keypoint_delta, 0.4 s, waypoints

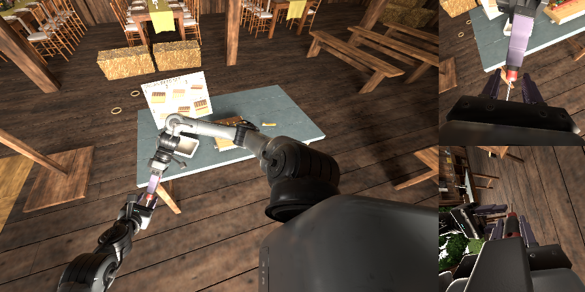R -274 612 245, -35 58 -74, -10 76 64, 33. L -283 620 202, -3 63 77, 94 29 -20, 44. Head -80 53. Camera 819, 0 80 60, 100 0 0

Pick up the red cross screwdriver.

R507479524491537532501487492 L500470410487496503513504497
